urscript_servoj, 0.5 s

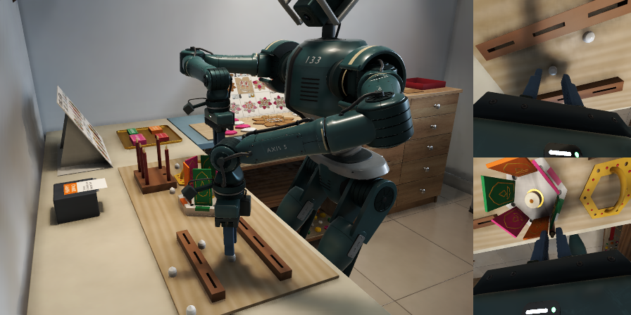R joints 94 24 -94 112 -87 86 -91, 369 -36 937, 0 0 -100, -1 -100 0, 16. L joints 87 53 -104 95 87 -74 12, 475 284 833, -1 0 -100, -51 -86 0, 38. Torso joints 369. Base. Camera 754 944 1294, -39 -86 -34, -91 41 -1
servoj([1.6428, 0.4119, -1.6448, 1.9599, -1.5234, 1.5020, -1.5895]) # right
rq_move(219) # right
servoj([1.5127, 0.9210, -1.8176, 1.6567, 1.5120, -1.2895, 0.2176]) # left
rq_move(167) # left
set_torso([0.369])
set_base([0.000, 0.000, 0.0000])

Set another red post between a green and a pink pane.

servoj([1.7279, 0.4884, -1.5617, 1.8992, -1.4103, 1.6018, -1.6938]) # right
rq_move(198) # right
